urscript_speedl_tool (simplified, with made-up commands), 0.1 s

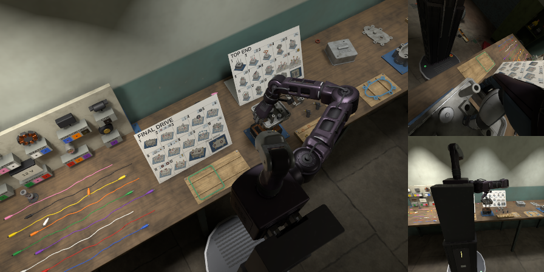R 223 1186 726, 22 96 16, -73 28 -62, 50, tips 11 9 104, 15 73 105, 1 71 105, -12 69 102, -26 67 91. Base. Camera 1407, -5 88 48, 100 5 0

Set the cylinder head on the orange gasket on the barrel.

speedl(in_tool([0.001, 0.027, 0.065, 0.00, 0.00, 0.00]), a=5)
rq_move(144)
set_thumb([0.000, 0.000, 0.000])
set_index([0.000, 0.000, 0.000])
set_middle([0.000, 0.000, 0.000])
set_ring([0.000, 0.000, 0.000])
set_little([0.000, 0.000, 0.000])
set_base([0.000, 0.000, 0.00])
